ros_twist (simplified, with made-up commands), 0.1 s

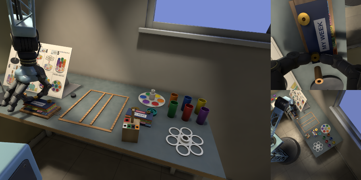R 643 236 851, -7 5 -100, -85 51 8, 17, tips 0 -23 158, 30 110 168, 0 18 160, -30 110 168. Camera 55 -239 1268, 88 -4 -48, 1 -100 9

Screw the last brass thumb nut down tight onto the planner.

twist: {linear: {x: 0.003, y: 0.005, z: -0.001}, angular: {x: 0.03, y: -0.01, z: -1.95}}
gripper: {position: 0.014}
thumb: {thumb_x: 0.000, thumb_y: 0.000, thumb_z: 0.000}
index: {index_x: 0.000, index_y: 0.000, index_z: 0.000}
middle: {middle_x: 0.000, middle_y: 0.000, middle_z: 0.000}
ring: {ring_x: 0.000, ring_y: 0.000, ring_z: 0.000}
